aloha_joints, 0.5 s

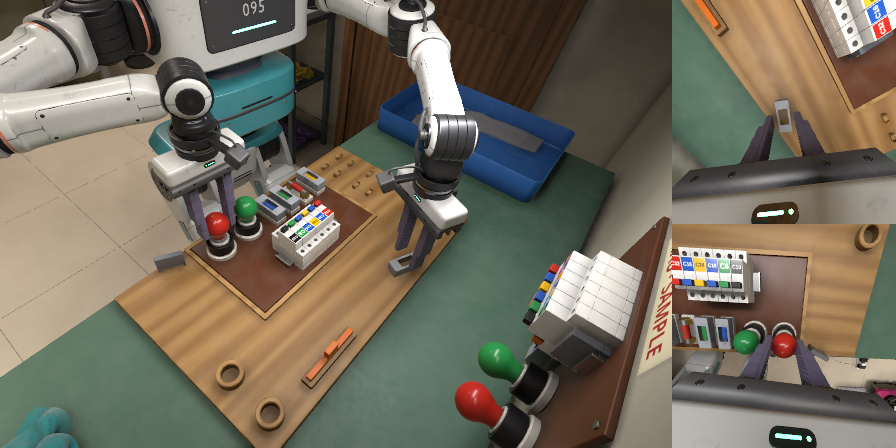R joints 86 65 -83 135 -89 94 70, 320 -238 98, 0 0 -100, 0 -100 0, 43. L joints 92 -4 -102 42 -80 83 -64, 583 2 60, 0 0 -100, -95 33 0, 38. Torso joints 321. Base. Camera 765 -440 613, -43 52 -74, 71 70 8
[1.601, -0.071, -1.781, 0.730, -1.391, 1.448, -1.116, 0.30, 1.506, 1.130, -1.453, 2.351, -1.545, 1.632, 1.219, 0.33, 0.321, 0.000, 0.000, 0.000]

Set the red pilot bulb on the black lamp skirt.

[1.601, -0.073, -1.781, 0.725, -1.391, 1.450, -1.119, 0.30, 1.514, 1.130, -1.470, 2.350, -1.550, 1.620, 2.385, 0.30, 0.320, 0.000, 0.000, 0.000]
